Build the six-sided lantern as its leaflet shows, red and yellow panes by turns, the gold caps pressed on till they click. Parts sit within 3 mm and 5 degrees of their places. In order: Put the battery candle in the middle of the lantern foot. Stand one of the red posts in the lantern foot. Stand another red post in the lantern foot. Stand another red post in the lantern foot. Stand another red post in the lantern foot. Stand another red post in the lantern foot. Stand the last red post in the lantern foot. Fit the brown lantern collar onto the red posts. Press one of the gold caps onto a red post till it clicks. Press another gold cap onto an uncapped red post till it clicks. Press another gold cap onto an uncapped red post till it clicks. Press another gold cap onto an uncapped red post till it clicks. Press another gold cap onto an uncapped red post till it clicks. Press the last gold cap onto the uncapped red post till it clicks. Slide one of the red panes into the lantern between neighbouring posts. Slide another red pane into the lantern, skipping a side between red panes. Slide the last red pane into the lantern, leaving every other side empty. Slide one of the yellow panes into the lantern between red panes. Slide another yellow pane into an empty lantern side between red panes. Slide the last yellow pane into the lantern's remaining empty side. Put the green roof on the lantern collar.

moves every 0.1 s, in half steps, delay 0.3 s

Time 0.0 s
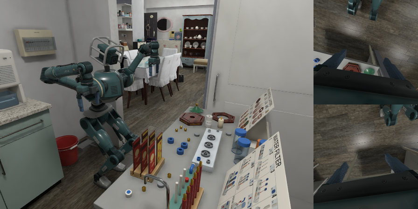C522 R412602483501600500542500591110e346566514 L499584606500600500542500591110e477542677

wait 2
R499502502
R498504503501502498500
R496506502504504498500
R495508504505504496500
R494510506506504494500
R494512510507506493500e484526495
R495514511509506494500e484530492
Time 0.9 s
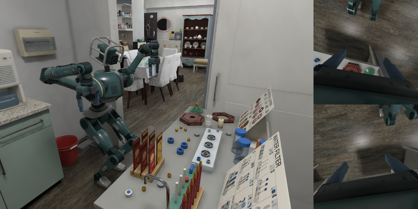C522 R411603483501600501543499590110e345567514 L499584606500600500542500591110e477542677

R496516514510506492500e484534492
R497518517513506491500e482534495
R499520521513506491500e485538493
R502520523513506491500e486540491
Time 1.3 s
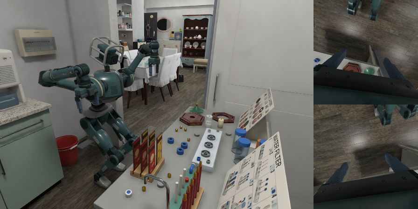C522 R410605485506600506546492588110e342571513 L499584606500600500542500591110e477542677

R507522526515504491500e488544490
R512520529516504489500e493542489
R517520532515502491500e498548485
R520518536517500492500e502552482
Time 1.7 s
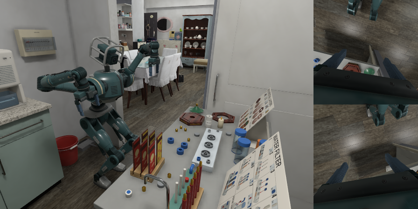C522 R410609489513598514549482585110e338579512 L499584606500600500542500591110e477542677

R522516540517498492500e506548483
R527512543516498493500e512544481
R529508547513496494500e518544478
R532504551513492494500e521542478
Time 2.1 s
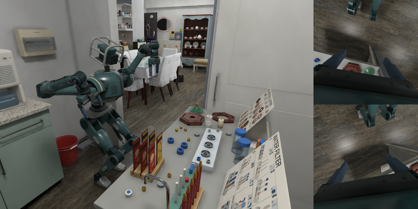C522 R413613496520595525549468582110e337589509 L499584606500600500542500591110e477542677

R531500552512490496500e527538477
R530498554509490496500e531530477
R529494556507490497500e534524476
R527490555504490500500e536512477
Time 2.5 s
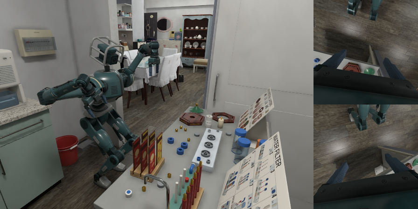C522 R419615505524591535544458579110e341598505 L499584606500600500542500591110e477542677

R524488555503488502500e540506478
R520488555501488503500e540500478
R514486553496488502500
R510484551492490505500
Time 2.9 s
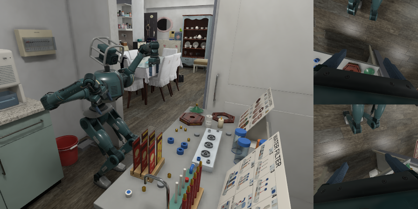C522 R425614516522588541538453580110e348603500 L499584606500600500542500591110e477542677

R507486549491490506500e543486484
R503488544490492508500e540482490
R498488541489494507500e525464494 Le502498501
R494488536486496508500e520460498
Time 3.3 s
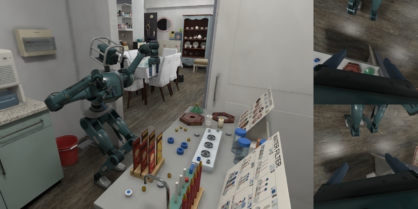C522 R428611527516590540532456584110e356602496 L499584606500600500542500591110e477542677

R492486535481496507500e517454499
R488486535479498508500e518448502
R487490528481502507500e511454505
R487496518484504507500e508464505
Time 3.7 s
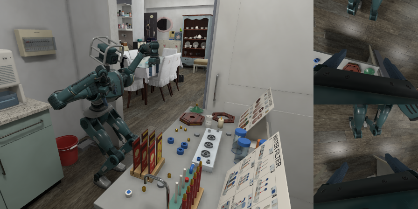C522 R428610535510593535530464588110e362598494 L499584606500600500542500591110e477542677

R486496515484504507500e506466506
R485494512485504505500e504466509
R486496510485504505500e498466511
R487496506485506505500e498468511
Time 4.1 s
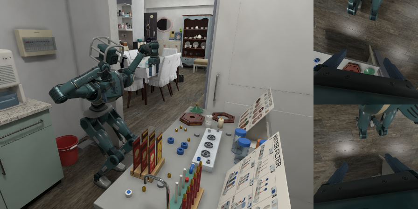C522 R426608541505598521533478592110e366588495 L499584606500600500542500591110e477542677

R488498504486506503500e496474510
R489498502489506502500e495478508
R489498502491506504500e495478508
R490498501492504502500e495482508
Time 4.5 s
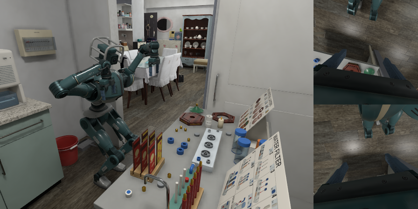C522 R423607543502599510536490593110e366581497 L499584606500600500542500591110e477542677

R492500502494504501500e496488507
R494500501494504501500
R497500501
hold
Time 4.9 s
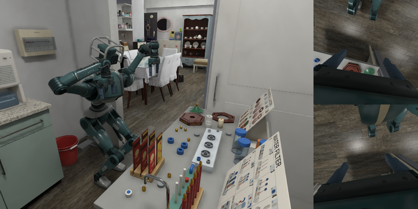C522 R421606544501600503540497592110e365577499 L499584606500600500542500591110e477542677

hold
hold
R500494500 L500494500
R500484500e499484502 L500484500e500486500
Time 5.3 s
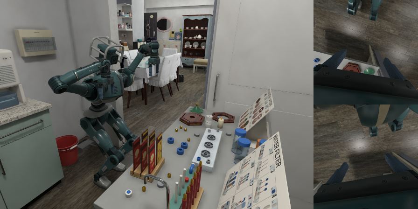C522 R420606544500600500542500591110e364575500 L499584606500600500542500591110e477542677

R500472500e497470501 L500474500e500472500
R500464500e497460501 L500462500e500460500
R500456500e500456500 L500456500e498458499
R500444500e502452501 L500444500e498454496
R500450500e502454501 L500450500e498456499
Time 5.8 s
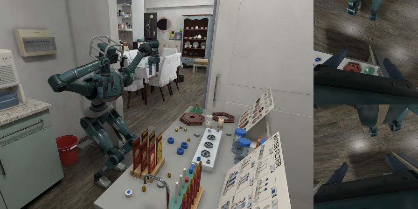C522 R420603544500600500542500591110e364572500 L499580606500600500542500591110e477539677

R500456500e500456500 L500456500e500456500
R500460500e500458500 L500460500e502458501
R500456500e500456500 L500456500e500458500
R500456500e500456500 L500454500e500458500
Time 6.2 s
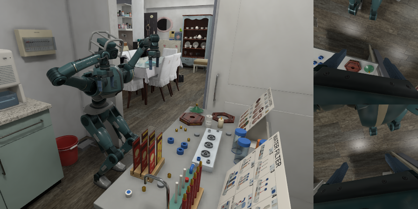C522 R420593544500600500542500591110e364563500 L499570606500600500542500591110e476530676

R500458500e500458500 L500458500e500456500
R500458500e500456500 L500458500e500456500
R500456500e500456500 L500456500e500456500
R500458500e500458500 L500458500e500458500
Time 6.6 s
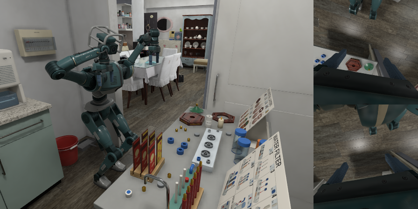C522 R420584544500600500542500591110e364554500 L499561606500600500542500591110e476521676

R500458500e500458500 L500458500e500458500
R500458500e500456500 L500458500e500458500
R500458500e500458500 L500458500e500458500
R500460500e500458500 L500460500e500458500
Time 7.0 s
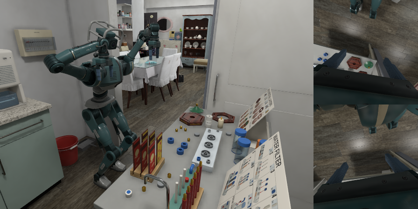C522 R420575544500600500542500591110e364545500 L499552606500600500542500591110e476512676

R500458500e500458500 L500460500e500456500
R500458500e500458500 L500458500e500456500
R500456500e500456500 L500456500e500456500
R500458500e500458500 L500458500e502456501
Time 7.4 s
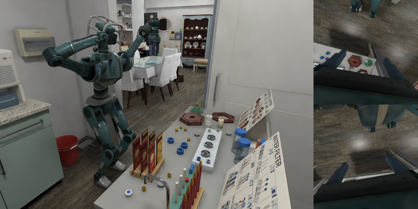C522 R420566544500600500542500591110e364536500 L499543606500600500542500591110e476503676

R500466500e499460497 L500466500e503458502
R500476500e499470497 L500476500e502466504
R500488500e498484499 L500488500e502482501
L500496500e500496500
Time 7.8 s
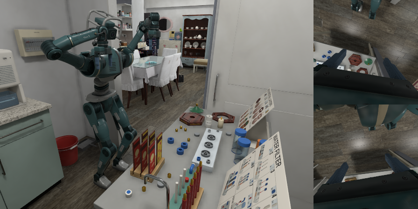C522 R420557544500600500542500591110e364527500 L499535606500600500542500591110e476494676

hold
hold
hold
B502499500
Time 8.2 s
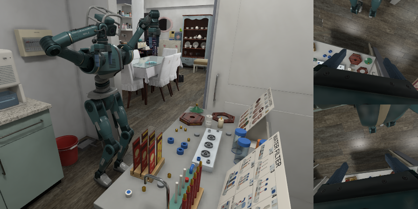C522 R420554544500600500542500591110e364523500 L499532606500600500542500591110e477490677

B509497501
B519493501
B529489502
B537485502
B546483503
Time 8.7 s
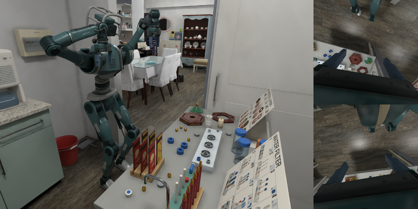C522 R421554543500600500542500591110e365523499 L500531605500600500542500591110e478490676

B552480503
B558478504
B562476504
B565476504
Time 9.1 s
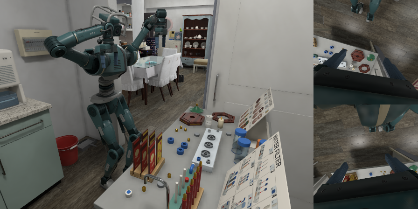C522 R434554530500600500541500591110e377523488 L512531593500600500541500591110e488490665

B566475504
B566475504
B566475504
B564476504
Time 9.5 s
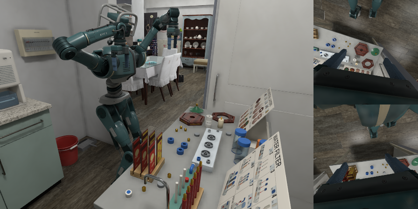C522 R455554511500600500540500592110e397523468 L533531574500600500540500592110e507490647

B560477504
B554479503
B546482503
B539485502
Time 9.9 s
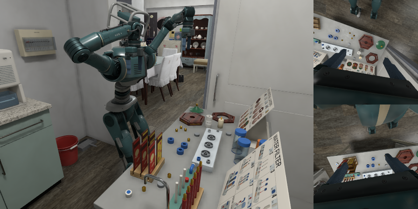C522 R477554491500600500539500592110e420523448 L554532555500600500539500592110e527490628

B531489502
B522492501
B513495501
hold
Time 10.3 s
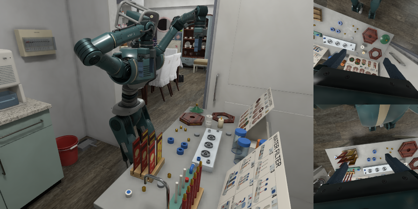C522 R492554477500600500538500592110e437523432 L568532542500600500538500592110e542490613

hold
hold
hold
hold
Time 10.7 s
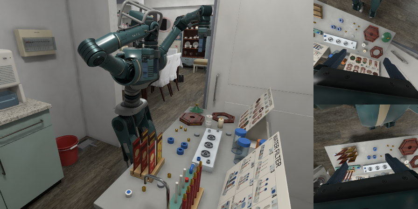C522 R496554474500600500538500592110e442523428 L572531539500600500538500592110e547490609

hold
hold
L508518498500494500460
L518540495500488500460
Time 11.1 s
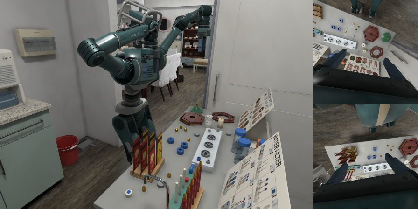C522 R496554474500600500538500592110e442523428 L572531539500600500538500592110e547490609

L530568493500482500460
L539584491500476500460e521516492
L543598492500472500466e527522487
L544600490500470500500e542536489
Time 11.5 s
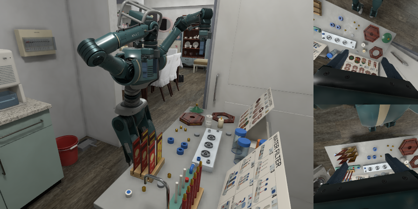C522 R496554474500600500538500592110e442523428 L574537538500600500533500594093e549490609

L545604488500470500500
L546604487498470499500e547548485
L547604489498470499500e546552484
L546602491500470500500e542554482
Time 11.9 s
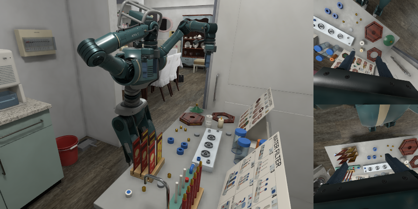C522 R496554474500600500538500592110e442523428 L583557536499600501513500599057e555496607

L547604489500468500500e543560480
L545604488501470498500e542564479
L545602488499470497500e541570481
L545604488498470499500e534568476
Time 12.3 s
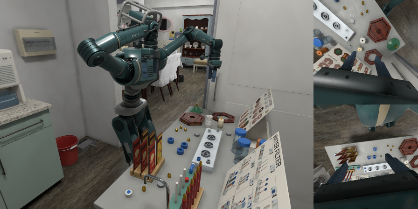C522 R496554474500600500538500592110e442523428 L592579534499600501492499600055e564506603

L547604489500470500500e528568470
L546604491500470500500e527578472
L546604491500470500500e523580472
L544602490498470499500
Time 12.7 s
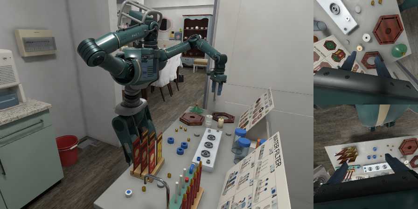C522 R496554474500600500538500592110e442523428 L602600532499600500470500595055e573520598

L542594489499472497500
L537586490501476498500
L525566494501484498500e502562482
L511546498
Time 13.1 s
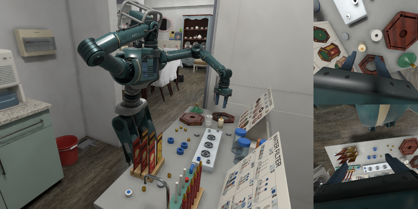C522 R496554474500600500538500592110e442523428 L611622529499600500450499587055e577536592

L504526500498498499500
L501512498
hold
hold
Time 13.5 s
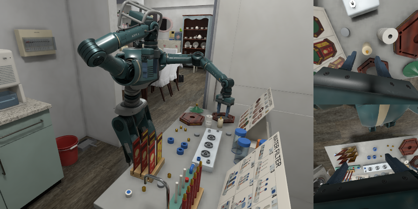C522 R496554474500600500538500592110e442523428 L615634528499600501442499581055e578549587

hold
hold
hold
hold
